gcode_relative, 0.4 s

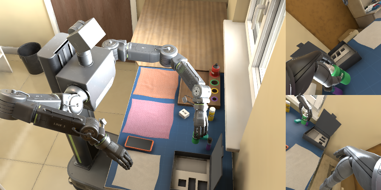R 381 -346 227, 0 0 -100, 100 0 0, 81, tips 13 -10 103, 18 89 104, 3 90 105, -11 90 102, -24 88 86. L 624 -34 118, 6 -19 -98, -27 94 -20, 29, tips 13 -18 104, 18 -60 105, 3 -60 106, -11 -54 102, -23 -55 92. Base. Camera 745 -858 1247, -29 62 -72, 92 38 -5

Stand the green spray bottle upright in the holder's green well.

T2 G91 G1 X0.2 Y6.6 Z38.4 A0.1 B0.1 C1.2 S14.3
